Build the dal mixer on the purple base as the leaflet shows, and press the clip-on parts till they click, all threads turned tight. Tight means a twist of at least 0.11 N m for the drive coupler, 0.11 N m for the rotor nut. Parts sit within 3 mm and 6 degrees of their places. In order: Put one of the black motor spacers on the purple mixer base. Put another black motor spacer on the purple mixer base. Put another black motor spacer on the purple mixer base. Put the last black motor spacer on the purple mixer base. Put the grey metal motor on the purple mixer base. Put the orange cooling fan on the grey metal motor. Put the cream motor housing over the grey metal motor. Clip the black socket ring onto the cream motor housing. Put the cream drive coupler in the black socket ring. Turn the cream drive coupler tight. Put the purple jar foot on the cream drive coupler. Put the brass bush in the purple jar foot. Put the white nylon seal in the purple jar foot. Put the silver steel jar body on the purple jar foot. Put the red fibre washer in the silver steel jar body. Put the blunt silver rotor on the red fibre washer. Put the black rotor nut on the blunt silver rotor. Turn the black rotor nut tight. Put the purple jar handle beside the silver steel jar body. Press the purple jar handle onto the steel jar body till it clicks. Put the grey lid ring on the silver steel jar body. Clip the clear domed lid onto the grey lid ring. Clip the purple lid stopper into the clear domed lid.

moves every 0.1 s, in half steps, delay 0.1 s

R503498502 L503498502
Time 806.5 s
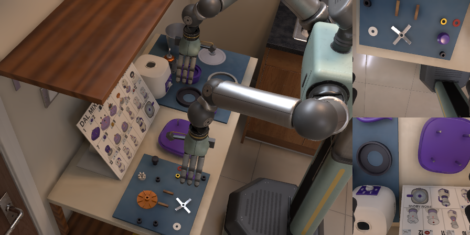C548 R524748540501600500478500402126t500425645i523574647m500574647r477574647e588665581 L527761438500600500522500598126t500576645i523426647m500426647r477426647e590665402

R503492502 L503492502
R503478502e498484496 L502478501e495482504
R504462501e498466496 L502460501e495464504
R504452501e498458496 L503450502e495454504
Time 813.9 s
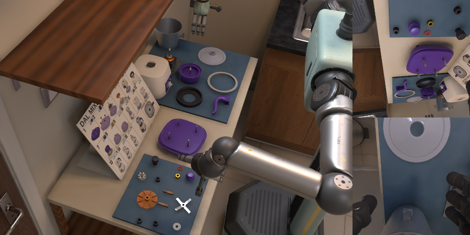C548 R542781657501600500478500402081t500450645i523549646m500549646r477549646e611685644 L534769443501581559403487519126t500576645i523426647m500426647r477426647e604704375

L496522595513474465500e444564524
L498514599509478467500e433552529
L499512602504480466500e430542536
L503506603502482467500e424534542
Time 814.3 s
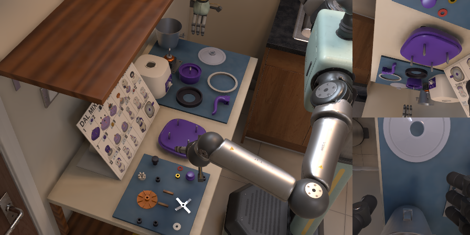C548 R542780657501600500478500402081t500450645i523549646m500549646r477549646e611684644 L533773462509575565400509503126t500576645i523426647m500426647r477426647e595713378

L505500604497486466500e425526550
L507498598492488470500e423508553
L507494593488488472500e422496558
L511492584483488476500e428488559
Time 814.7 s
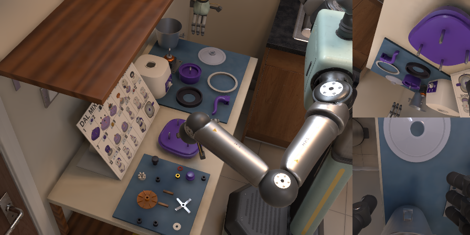C548 R542781657501600500478500402081t500450645i523549646m500549646r477549646e611685644 L534773486521575563407534490126t500576645i523426647m500426647r477426647e575717391

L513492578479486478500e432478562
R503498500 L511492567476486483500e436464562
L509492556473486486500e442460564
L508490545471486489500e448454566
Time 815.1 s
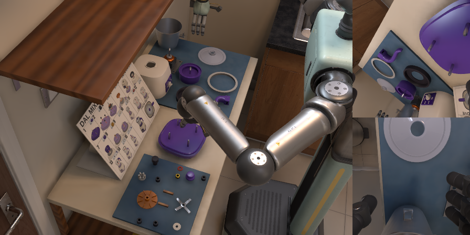C548 R542780657501600500478500402081t500450645i523549646m500549646r477549646e611684644 L536772500526581553413543476126t500576645i523426647m500426647r477426647e564713401

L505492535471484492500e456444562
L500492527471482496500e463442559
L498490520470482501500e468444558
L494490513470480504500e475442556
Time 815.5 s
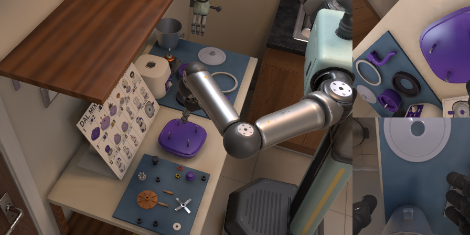C548 R542781657501600500478500402081t500450645i523549646m500549646r477549646e611684644 L536771507524590537420540456126t500576645i523426647m500426647r477426647e555701414

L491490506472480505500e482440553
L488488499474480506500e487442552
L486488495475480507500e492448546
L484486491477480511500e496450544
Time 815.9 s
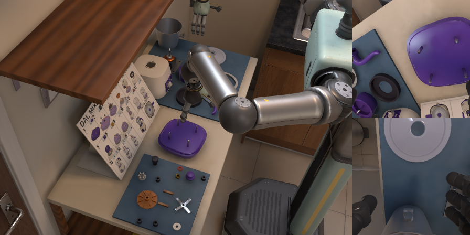C548 R542781657501600500478500402081t500450645i523549646m500549646r477549646e611684644 L532769508516597519428524435126t500576645i523426647m500426647r477426647e551686427

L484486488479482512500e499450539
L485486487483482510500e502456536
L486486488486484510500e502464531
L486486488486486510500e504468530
